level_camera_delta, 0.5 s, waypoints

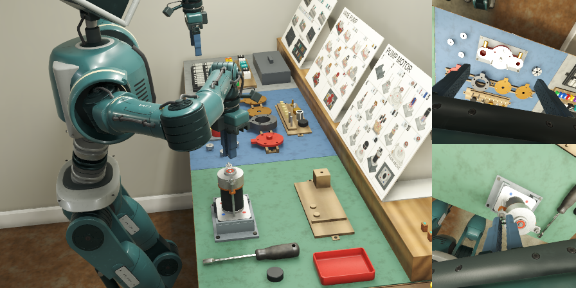R -16 658 1260, 0 100 0, 67 0 -74, 9. L -109 543 1815, 0 100 0, -16 0 99, 110. Base. Camera 845, -3 45 89, 100 8 0

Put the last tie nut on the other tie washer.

R494512502500490500498 L500500500 B500500500
